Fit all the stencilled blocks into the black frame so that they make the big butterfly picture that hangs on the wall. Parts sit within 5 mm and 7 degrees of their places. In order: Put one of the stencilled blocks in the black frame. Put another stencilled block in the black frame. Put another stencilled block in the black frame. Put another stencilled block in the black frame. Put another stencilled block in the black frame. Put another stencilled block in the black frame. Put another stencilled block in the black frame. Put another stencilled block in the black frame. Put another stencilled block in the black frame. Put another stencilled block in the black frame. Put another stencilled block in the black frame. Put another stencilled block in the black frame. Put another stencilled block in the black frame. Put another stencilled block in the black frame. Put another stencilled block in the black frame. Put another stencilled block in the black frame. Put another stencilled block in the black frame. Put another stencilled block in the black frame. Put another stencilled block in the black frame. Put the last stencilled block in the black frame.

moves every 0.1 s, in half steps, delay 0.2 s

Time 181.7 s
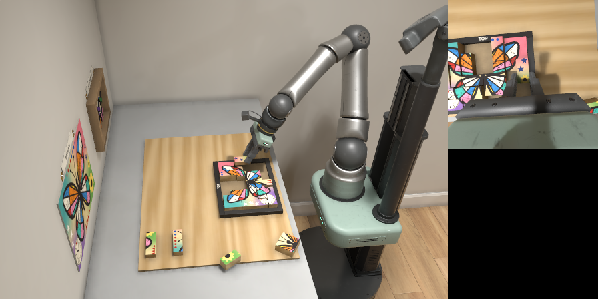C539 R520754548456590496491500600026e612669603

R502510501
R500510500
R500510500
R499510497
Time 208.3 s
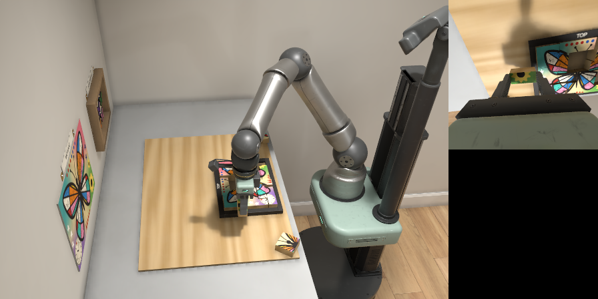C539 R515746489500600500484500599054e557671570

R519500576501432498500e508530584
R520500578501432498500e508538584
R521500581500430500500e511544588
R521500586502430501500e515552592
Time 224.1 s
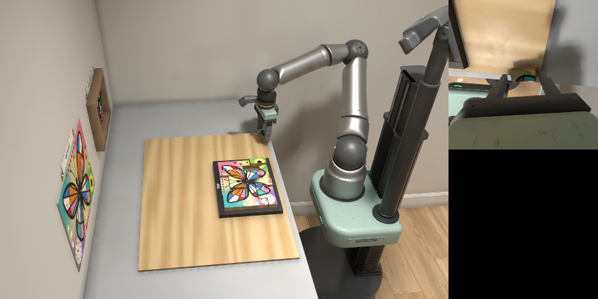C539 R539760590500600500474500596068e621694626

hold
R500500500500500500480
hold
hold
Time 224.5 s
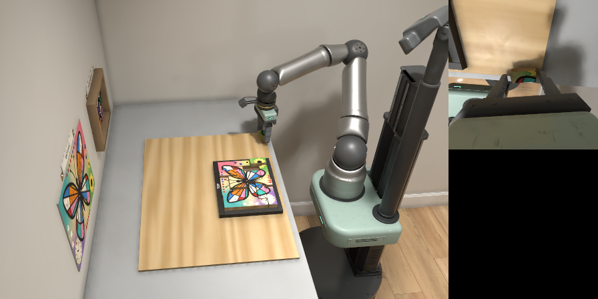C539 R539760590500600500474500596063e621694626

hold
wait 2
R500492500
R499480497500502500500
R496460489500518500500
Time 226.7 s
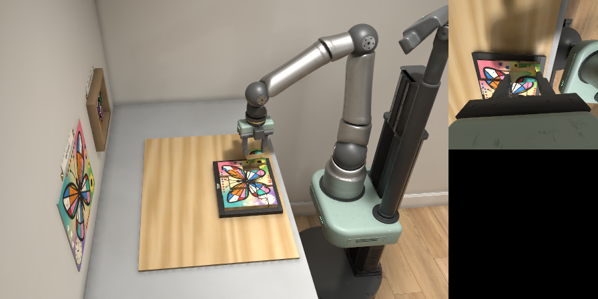C539 R526748544500600501599500515054e606654568

R498512490
hold
R500502500
hold
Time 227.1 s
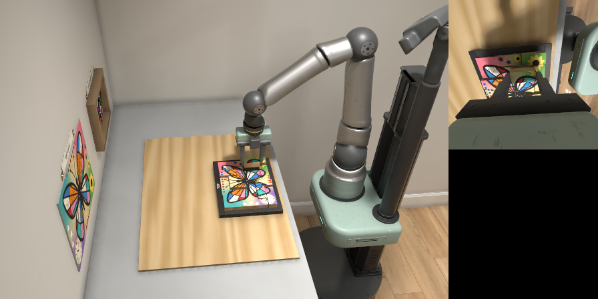C539 R525751541500600501600500509054e603653562

R500500500
hold
hold
hold
R500504500
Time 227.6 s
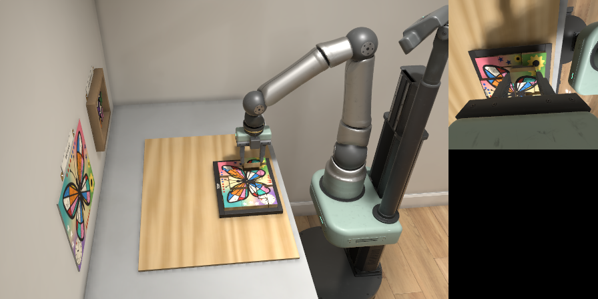C539 R525751541500600501600500509054e603653562

R500508500
R501510498
R500510500
R500510500
R500512500
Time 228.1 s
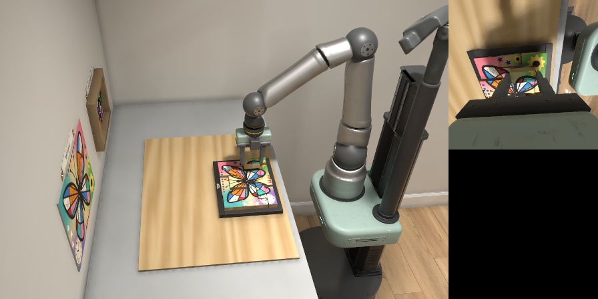C539 R525753541500600501600500509054e603653560

R500512500
R500512500
R500510500
R500510500
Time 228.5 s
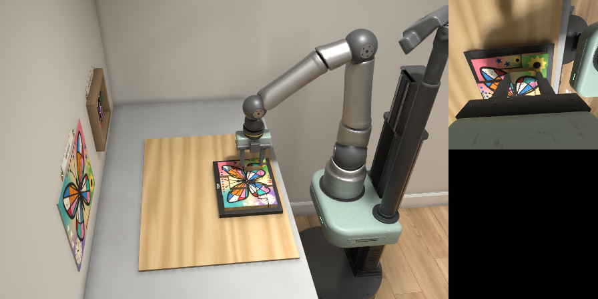C539 R525755541500600501600500509054e602653557

R500510500
R500510500
R500508500
hold
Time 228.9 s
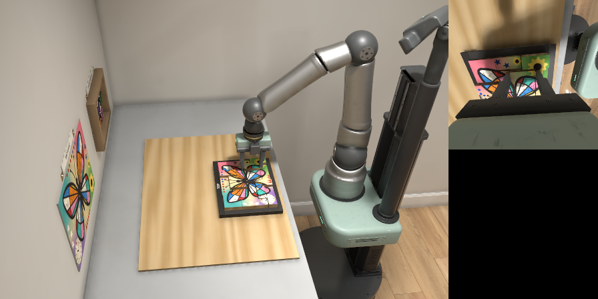C539 R525757541500600501600500509054e601652553

R500502500
R500502500
hold
hold
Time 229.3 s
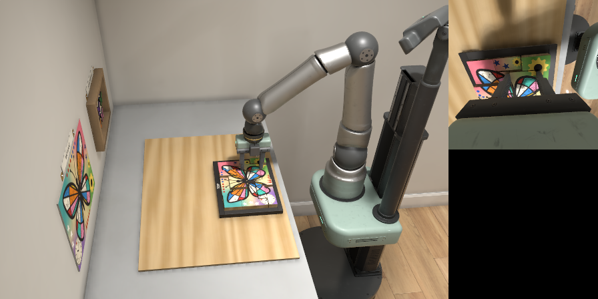C539 R525758541500600501600500509054e601652552

R500500500498500499510
R500500500500500500508
hold
hold
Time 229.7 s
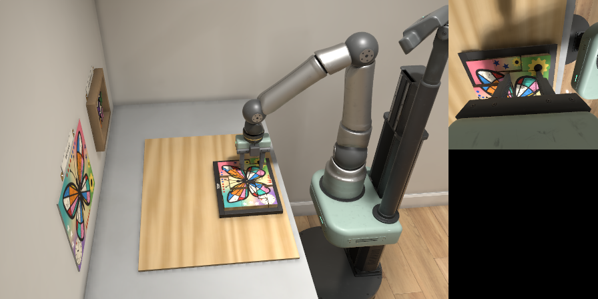C539 R525758541500600500600500509054e601652552

hold
hold
hold
hold
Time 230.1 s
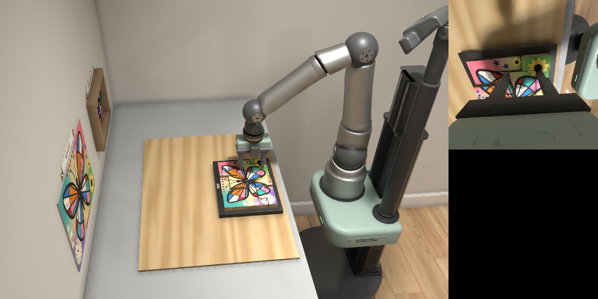C539 R525758541500600501600500509062e601652552

R500478500
R498452499498500499540
R500430496497500501540
R499418484500500500536
R497406465e513504520
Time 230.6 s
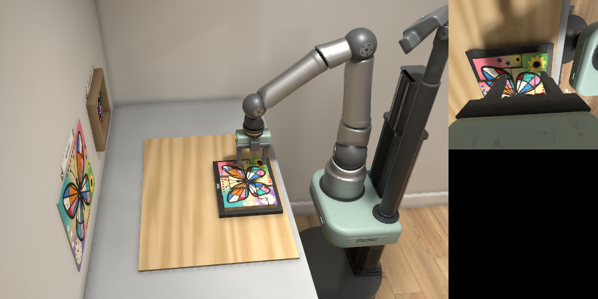C539 R524749540500600500600500509102e604654565

R493402441e504498491
R494406421e495494469
R492418407e488492447
R491432400e486492429
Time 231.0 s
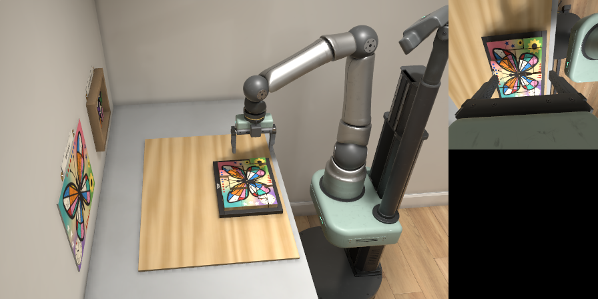C539 R523728529500600500600500509109e605654565

R491442400500500500500e486494420
R493460419
R496476445
R496488471
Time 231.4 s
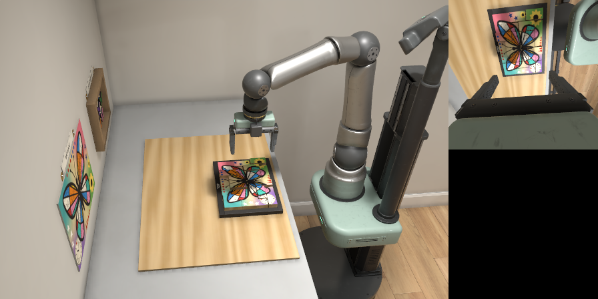C539 R522715509500600500600500509109e602652550

R498494486
R498498495
hold
hold
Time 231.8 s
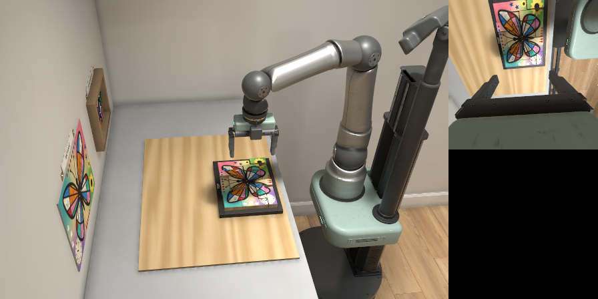C539 R521713504500600500600500509109e601652546

hold
hold
hold
hold
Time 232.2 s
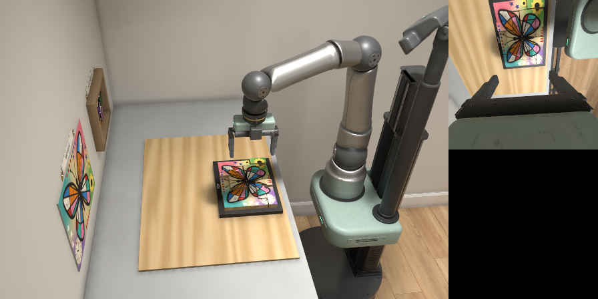C539 R521713504500600500600500509109e601652546

hold
hold
hold
hold
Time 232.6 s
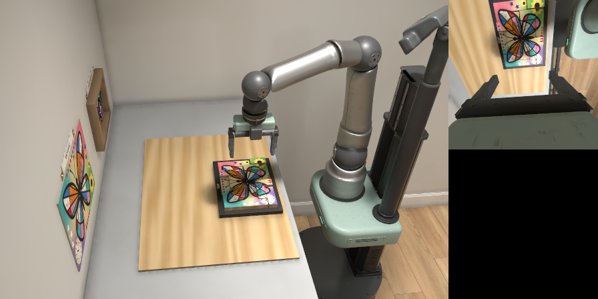C539 R521713504500600500600500509109e601652546

done
